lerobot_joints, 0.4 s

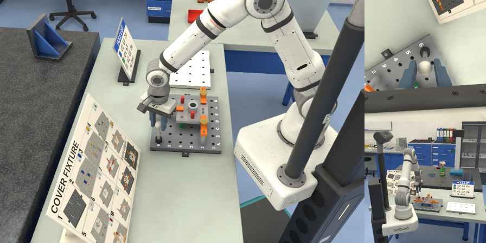R joints -62 30 111 0 39 115, 291 441 955, 0 0 -100, 79 61 0, 31. Torso joints 543. Base. Camera -497 773 1816, 63 -34 -70, -44 -90 4
{"j1.pos": -62.3, "j2.pos": 30.1, "j3.pos": 110.5, "j4.pos": 0.1, "j5.pos": 39.3, "j6.pos": 114.7, "grip.pos": 28, "t1.pos": 543.4, "forward.pos": 0.0, "left.pos": 0.0, "turn_left.pos": 0.0}

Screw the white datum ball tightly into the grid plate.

{"j1.pos": -62.3, "j2.pos": 30.1, "j3.pos": 110.4, "j4.pos": 0.1, "j5.pos": 39.4, "j6.pos": 61.6, "grip.pos": 28, "t1.pos": 543.4, "forward.pos": 0.2, "left.pos": 0.0, "turn_left.pos": 0.0}
